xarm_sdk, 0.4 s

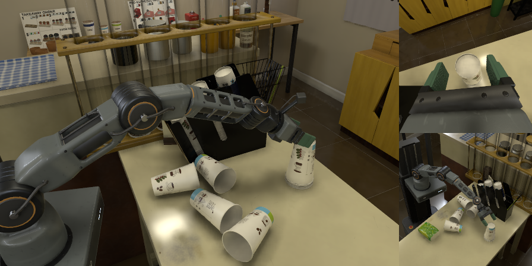R 794 221 1039, 85 9 -52, 10 -99 1, 79. Base. Camera 394 -539 1567, 10 84 -54, 99 -14 -3
arm.set_servo_cartesian([793.6, 221.1, 1039.2, 179.1, -58.8, 6.8])
arm.set_gripper_position(718)
base.move(0.0, 0.0, 0.0)

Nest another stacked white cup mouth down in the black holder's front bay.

arm.set_servo_cartesian([812.4, 222.3, 1009.8, 179.2, -58.3, 6.7])
arm.set_gripper_position(691)
